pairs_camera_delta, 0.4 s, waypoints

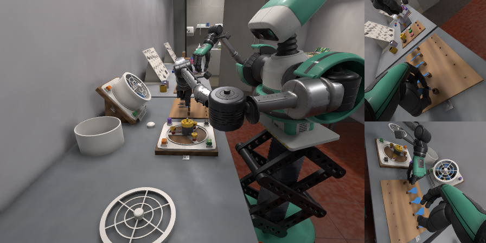R 110 -283 1008, 1 90 43, -77 28 -58, 26, tips 15 26 124, 24 67 125, 6 67 125, -10 41 66, -22 39 60. L 27 -79 918, 2 90 44, -5 44 -90, 0, tips 17 -36 107, 19 -54 108, 6 -44 64, -10 -42 58, -22 -41 53. Camera 1237, -1 -90 -43

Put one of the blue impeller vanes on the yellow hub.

R: position x=+0 y=+0 z=+0 grip=+1 thumb thumb_x=-1 thumb_y=-1 thumb_z=+0 index index_x=+0 index_y=+1 index_z=+0 middle middle_x=+0 middle_y=+0 middle_z=+0 ring ring_x=+0 ring_y=+0 ring_z=+0 little little_x=+0 little_y=+1 little_z=+0 | L: position x=-17 y=+22 z=-142 rotation rx=-0.1 ry=+10.9 rz=+5.4 thumb thumb_x=+2 thumb_y=-4 thumb_z=-3 index index_x=+0 index_y=+4 index_z=-2 middle middle_x=+0 middle_y=+0 middle_z=+1 ring ring_x=+0 ring_y=+1 ring_z=+0 little little_x=+0 little_y=+0 little_z=-1
